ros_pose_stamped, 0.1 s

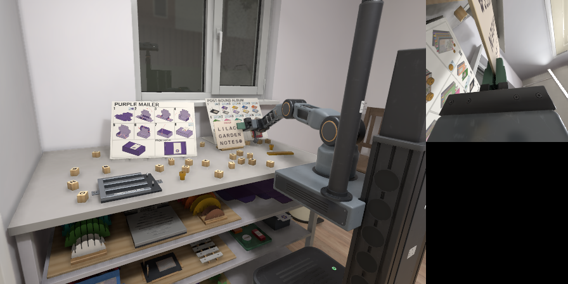R 665 36 860, 1 100 1, -91 0 42, 2. Base. Camera -448 830 1119, 84 -47 -26, -48 -88 3
pose: {position: {x: 0.6647, y: 0.0364, z: 0.8595}, orientation: {x: -0.376, y: 0.593, z: 0.597, w: 0.388}}
gripper: {position: 0.0024}
base: {forward: 0.0000, left: 0.0000, turn_left: 0.000}

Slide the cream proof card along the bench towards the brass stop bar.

pose: {position: {x: 0.6557, y: 0.0305, z: 0.8595}, orientation: {x: -0.380, y: 0.594, z: 0.595, w: 0.385}}
gripper: {position: 0.0047}
base: {forward: 0.0001, left: 0.0000, turn_left: 0.000}
